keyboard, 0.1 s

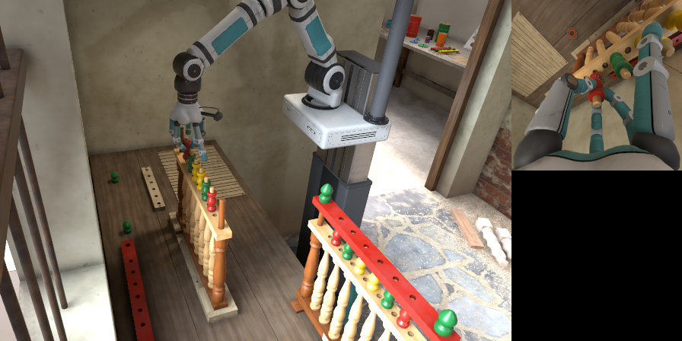R -172 630 1153, -3 100 -1, -92 -3 -39, 15, tips 0 -15 145, 95 -31 143, 9 13 146, -9 13 146, -89 -29 145. Base. Camera 1004, 4 52 85, 100 -7 0

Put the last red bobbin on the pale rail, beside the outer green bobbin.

> d1 f2 w1 x15
